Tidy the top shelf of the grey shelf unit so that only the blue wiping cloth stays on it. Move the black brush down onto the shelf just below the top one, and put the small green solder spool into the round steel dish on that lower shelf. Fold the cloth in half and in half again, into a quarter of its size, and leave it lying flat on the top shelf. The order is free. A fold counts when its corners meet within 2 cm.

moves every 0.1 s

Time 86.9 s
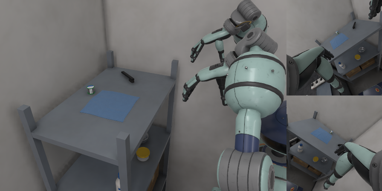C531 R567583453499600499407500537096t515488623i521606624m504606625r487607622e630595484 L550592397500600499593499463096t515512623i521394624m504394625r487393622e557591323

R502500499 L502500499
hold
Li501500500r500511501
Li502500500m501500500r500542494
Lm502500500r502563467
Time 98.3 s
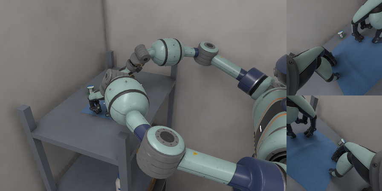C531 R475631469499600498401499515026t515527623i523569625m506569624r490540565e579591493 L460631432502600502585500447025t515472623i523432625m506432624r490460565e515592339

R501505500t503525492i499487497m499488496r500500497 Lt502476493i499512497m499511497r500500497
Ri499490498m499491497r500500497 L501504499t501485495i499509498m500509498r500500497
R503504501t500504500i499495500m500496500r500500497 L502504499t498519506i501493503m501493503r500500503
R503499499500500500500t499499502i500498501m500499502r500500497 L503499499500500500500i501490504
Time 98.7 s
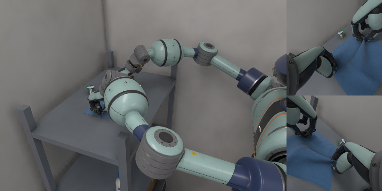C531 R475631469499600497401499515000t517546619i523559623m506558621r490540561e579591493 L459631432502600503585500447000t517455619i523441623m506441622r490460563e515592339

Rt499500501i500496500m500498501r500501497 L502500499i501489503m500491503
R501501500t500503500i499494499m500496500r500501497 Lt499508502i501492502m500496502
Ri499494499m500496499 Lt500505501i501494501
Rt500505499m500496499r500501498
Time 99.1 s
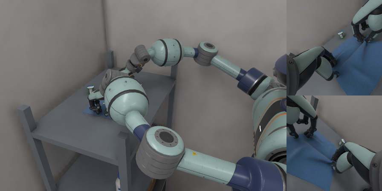C531 R475631469499600497401499515000t517544621i523557624m506556623r490541558e579591493 L460631432502600503585500447023t515471624i524432626m506434625r490460566e515592339

Ri499494498m500496499 Lt499505501
Rt500507498i499493498m500495499r500501499 Lt499500501i500503500m500501501
R501503500t501515493i498488496m500491496 L502504499t500496500i500507499m500504500
R501504500t502517492m499491495 Li500508499m500505500
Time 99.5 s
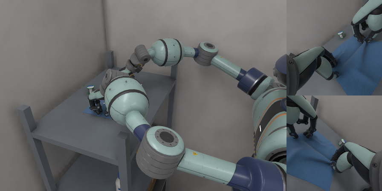C531 R475631469498600497401499515000t517544621i523557625m506555624r490542556e579591494 L460630432502600503585500447019t515470624i524436626m506437625r490460566e515592339

Rt502518491i498487495m499490495r500501500 L501505499t500495500i500507500m500505500
R501505500 Lt500496500i499505500m500505500
L501505500t500496500i499506500m500504500
Lt500496500i500506500m500504500
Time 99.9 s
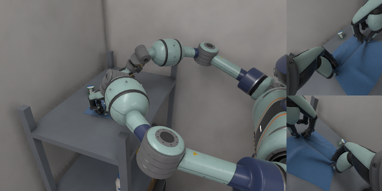C531 R475631469498600497401499515000t516545621i523557625m505554624r490543556e579591494 L460631432502600503585500447007t515465624i524443626m506443625r490460566e515592339

Ri498487495 Lt500496500i500506499m500504500
R501506500 L500506499t500496500i500506499m500504500
Lt500496500i500505499m500504500
Rt502518491 Lt500496500i500504500m500504501
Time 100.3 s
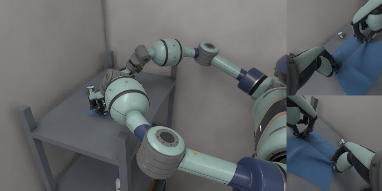C531 R475631469498600497401498515000t516545621i523557625m505554624r490543556e579591494 L460630432502600503585500447000t515461625i524449625m507447625r490460566e515592339

Lt500495500i500504499m500504500
Lt500498499i499503499m500501500
Lt501486495i498505498m499506497r500500499
Lt502476490i496510496m498511494r500500497
L501506499t504469486i496513494m498514492
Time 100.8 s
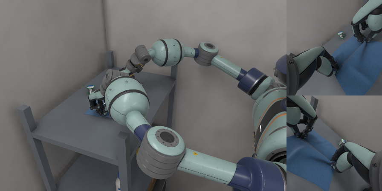C531 R475631469498600497401498515000t516545621i523557625m505554624r490543556e579591494 L460630432502600503585500447000t515460625i523452625m505449625r490459565e515592339

Lt504470486r500500497
Lr500500497
hold
Li495508496m497514493r500500497
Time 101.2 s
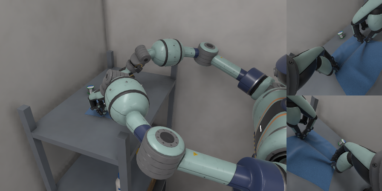C531 R475631469498600497401498515000t516545621i523557625m505554624r490543556e579591494 L460631432502600503585500447000t516457624i525455624m508449625r490459561e515592339

hold
Lt503473487r500499497
Li496512495
Lr500499498
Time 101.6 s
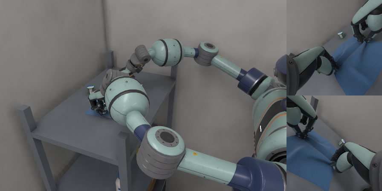C531 R475631469498600497401498515000t516545621i523557625m505554624r490543556e579591494 L460630432501600503585500447000t515455623i522451625m507450625r490459557e515592339

Li497515493r500499499
Rm500490495 Lr500499499
hold
Li496513494
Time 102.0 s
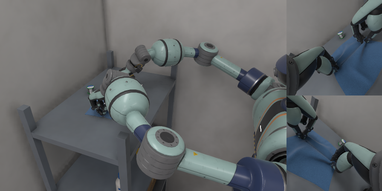C531 R475631469498600497401498515000t517545621i523557625m506554624r490543556e579591494 L460631432502600503585500447000t515456624i524453625m507451625r490457556e515592339

Rt502519491i498487495 Li495512495
L501500499500500500500
Lt504473487m498513493
Ri497487495 L501497499t503478490i495507497m498509495
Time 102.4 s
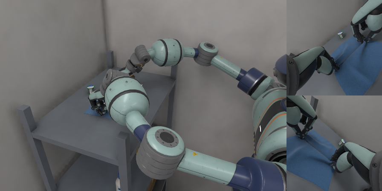C531 R475631469498600497401498515000t517544621i524556625m506554624r490543556e579591494 L460630432501600503585500447000t515454623i525455624m506452624r490457556e515592339

L502493499t501497497i498495501m500495499r500501504
L503490499499499500500t500520501i500479502m501481501r500502508
L504491498497499500500t501528502i501476502m501477501r500501507
L503494499497499500500t501524502i500479499m501481501r500501506
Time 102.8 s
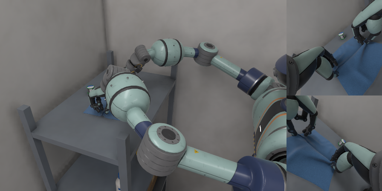C531 R475631469498600497401498515000t517544621i524556625m506554624r490543556e579591494 L461627431501600501585499448027t515474625i524434627m506431625r490459564e516590340

L502497499i500488499
hold
Li500498500m500499500
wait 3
L501500500
hold
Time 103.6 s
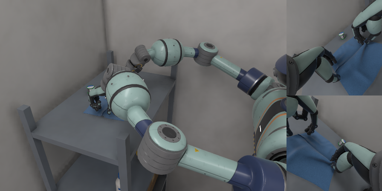C531 R475631469498600497401498515000t517544621i524556625m506554624r490543556e579591494 L461626431501600500585499448040t515481624i524426626m507426625r490460566e516589340

L500501501
hold
hold
hold
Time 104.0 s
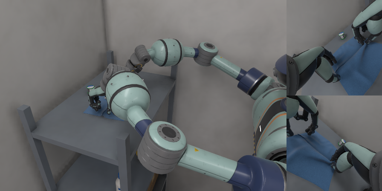C531 R475631469498600497401498515000t517544621i524556625m506554624r490543556e579591494 L460627432501600500585499448040t515481624i524426626m507426625r490460566e516589341

Rm499490495 L504501501501500501500t500496500i500504500m500503500
L505502503502501502500t500495500i500506500m500505500
L505504503t500495500i500506500m500505500
L505506503500500501500t500499500i500501500m500501500
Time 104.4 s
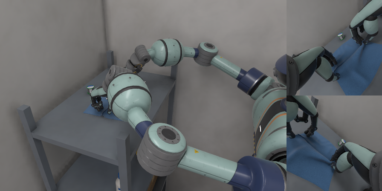C531 R475631469498600497401498515000t517544621i524556625m506554624r490543556e579591494 L462628433500600502585501447030t515476624i524432626m507431625r490460566e516590339

L503507502t500492499i499504499m500504499r500500499
L502506501t500499500i500501500m500501500r499500500
L501505500t500497500i500502500m500502500r499500500
L501503500t500502500i500499500r500500501
